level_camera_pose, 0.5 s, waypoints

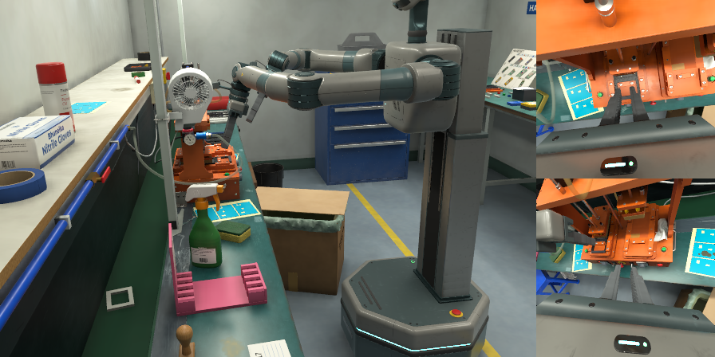R -85 405 1865, -46 80 -39, -11 38 92, 23. L -170 456 1681, -31 95 -5, -13 1 99, 20. Base. Camera 632, -1 33 94, 100 3 0
R479601716454580461489538592023 L457614670469595495487501599020 B500500500

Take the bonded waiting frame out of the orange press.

R502589702457566439490564576028 L457614671470595496487500599020
